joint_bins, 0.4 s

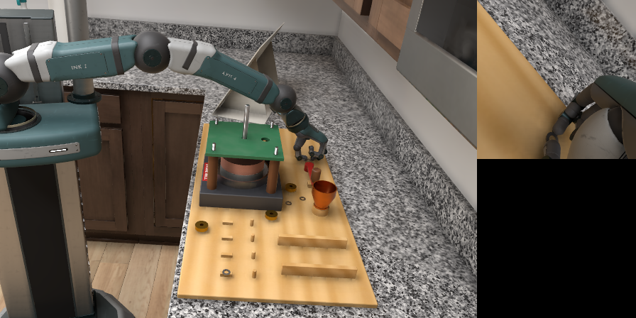R joints -83 73 43 28 0, 138 782 923, 0 0 -100, 12 99 0, 3, tips 18 33 106, 19 59 108, 6 43 67. Torso joints 700. Base. Camera 1145 179 1556, -82 31 -49, 31 95 8

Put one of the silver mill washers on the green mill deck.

128 108 140 136 128 0 128 128 128 128 128 128 128 129 128 128 128 128 128
